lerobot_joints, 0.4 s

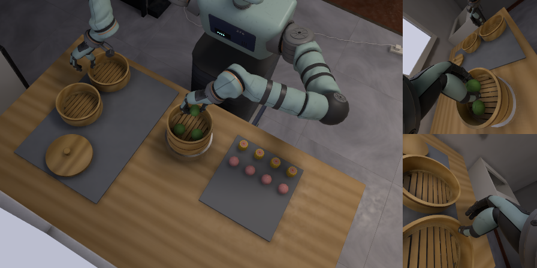R joints 132 100 -114 124 -142 95 -110, 519 -385 888, 0 0 -100, 71 -71 0, 28, tips 13 19 105, 18 60 105, 4 59 105. L joints 112 66 -66 114 118 -73 38, 505 51 971, 1 1 -100, -51 86 0, 26, tips 13 -20 104, 17 -59 105, 3 -59 105. Torso joints 111. Base. Camera 1006 289 1916, -41 -17 -89, -50 86 7
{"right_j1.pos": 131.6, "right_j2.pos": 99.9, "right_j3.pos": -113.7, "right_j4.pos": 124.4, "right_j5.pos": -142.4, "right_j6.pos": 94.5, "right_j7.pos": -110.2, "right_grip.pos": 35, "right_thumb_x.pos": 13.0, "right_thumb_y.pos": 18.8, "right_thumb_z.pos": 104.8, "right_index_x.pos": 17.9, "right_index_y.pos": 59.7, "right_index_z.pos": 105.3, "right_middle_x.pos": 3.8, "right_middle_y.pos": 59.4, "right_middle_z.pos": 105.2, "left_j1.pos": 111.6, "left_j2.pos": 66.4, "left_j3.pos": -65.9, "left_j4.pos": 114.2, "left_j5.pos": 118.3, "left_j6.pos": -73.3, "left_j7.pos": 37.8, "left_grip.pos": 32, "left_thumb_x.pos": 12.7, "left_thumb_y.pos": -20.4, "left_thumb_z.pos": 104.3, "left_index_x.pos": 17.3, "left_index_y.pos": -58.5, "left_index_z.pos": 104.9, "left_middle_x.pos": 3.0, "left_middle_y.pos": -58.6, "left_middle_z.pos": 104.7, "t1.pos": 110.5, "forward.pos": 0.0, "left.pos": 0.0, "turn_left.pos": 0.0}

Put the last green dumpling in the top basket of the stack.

{"right_j1.pos": 131.6, "right_j2.pos": 100.0, "right_j3.pos": -113.7, "right_j4.pos": 124.4, "right_j5.pos": -142.3, "right_j6.pos": 94.5, "right_j7.pos": -110.2, "right_grip.pos": 35, "right_thumb_x.pos": 13.1, "right_thumb_y.pos": 18.3, "right_thumb_z.pos": 104.3, "right_index_x.pos": 17.8, "right_index_y.pos": 59.4, "right_index_z.pos": 105.0, "right_middle_x.pos": 3.8, "right_middle_y.pos": 59.4, "right_middle_z.pos": 105.2, "left_j1.pos": 107.6, "left_j2.pos": 64.7, "left_j3.pos": -66.8, "left_j4.pos": 116.8, "left_j5.pos": 111.8, "left_j6.pos": -69.4, "left_j7.pos": 38.7, "left_grip.pos": 14, "left_thumb_x.pos": 13.1, "left_thumb_y.pos": -30.8, "left_thumb_z.pos": 102.2, "left_index_x.pos": 17.1, "left_index_y.pos": -52.1, "left_index_z.pos": 103.3, "left_middle_x.pos": 3.2, "left_middle_y.pos": -55.1, "left_middle_z.pos": 103.8, "t1.pos": 110.5, "forward.pos": 0.2, "left.pos": -0.2, "turn_left.pos": 0.0}
